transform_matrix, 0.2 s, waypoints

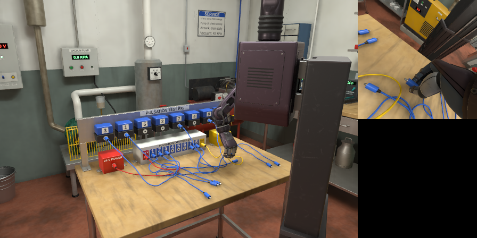R 248 -321 905, 14 -22 -97, -83 50 -24, 9, tips 14 27 105, 18 48 106, 4 49 105, -10 44 102, -23 44 92. Base. Camera -117 777 1414, 49 -83 -28, -86 -51 0
matrix: -0.535 -0.833 0.140 0.248 -0.837 0.501 -0.221 -0.321 0.114 -0.235 -0.965 0.905; gripper: 0.009; thumb: 0.014 0.027 0.105; index: 0.018 0.048 0.106; middle: 0.004 0.049 0.105; ring: -0.010 0.044 0.102; little: -0.023 0.044 0.092
base: 0.000 0.000 0.000

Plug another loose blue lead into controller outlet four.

matrix: -0.296 -0.908 0.297 0.287 -0.947 0.238 -0.217 -0.293 0.126 -0.345 -0.930 0.927; gripper: 0.000; thumb: 0.015 0.047 0.098; index: 0.017 0.036 0.102; middle: 0.004 0.045 0.103; ring: -0.010 0.042 0.101
